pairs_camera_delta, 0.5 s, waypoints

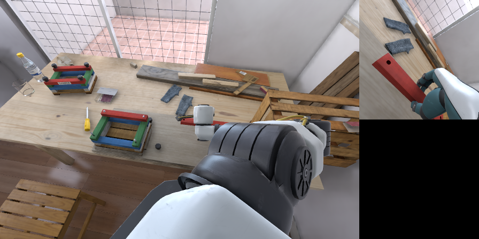R 130 17 807, 25 60 76, 7 -79 60, 26, tips 15 28 124, 23 69 125, 5 69 125, -10 41 58, -21 40 53. Base. Head -51 54. Camera 793, 0 -59 -81

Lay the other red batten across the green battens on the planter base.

position x=-109 y=-48 z=-54 rotation rx=-1.4 ry=-14.1 rz=-6.9 grip=-15 thumb thumb_x=+4 thumb_y=+35 thumb_z=-15 index index_x=-2 index_y=-19 index_z=-6 middle middle_x=+0 middle_y=-17 middle_z=-7 ring ring_x=-1 ring_y=+2 ring_z=-2 little little_x=+0 little_y=+1 little_z=-2 | base forward=+0 left=+0 turn_left=+0.0
